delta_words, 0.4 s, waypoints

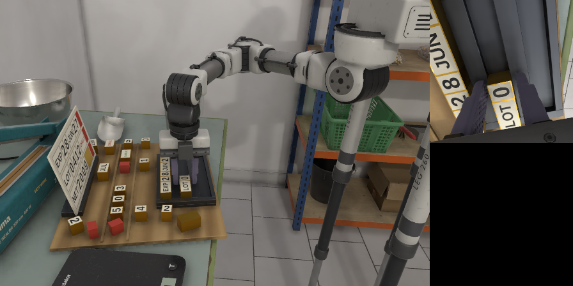R -56 477 706, 1 100 -1, 99 -1 13, 33. Base. Camera 521, 2 47 88, 100 -3 0

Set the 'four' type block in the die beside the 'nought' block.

R left 2 up 14 near 2 tipaway 0 open 2 B499500500
